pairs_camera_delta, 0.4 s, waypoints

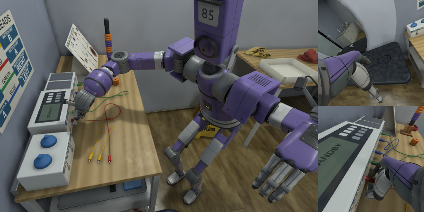R -434 82 957, -39 85 37, -21 -47 86, 14, tips 17 26 106, 18 67 108, 6 44 71, -10 40 64. L 252 145 407, -8 76 64, 78 -35 52, 96, tips 15 12 123, 21 -106 124, 4 -106 125, -13 -107 122. Base. Camera 1517, 8 -76 -64

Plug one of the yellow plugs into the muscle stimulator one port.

R: position x=+21 y=-18 z=-21 rotation rx=+1.7 ry=-9.1 rz=-5.7 grip=-1 thumb thumb_x=+0 thumb_y=+0 thumb_z=+0 index index_x=+0 index_y=+1 index_z=+0 middle middle_x=-1 middle_y=+0 middle_z=+2 ring ring_x=+0 ring_y=+0 ring_z=+2
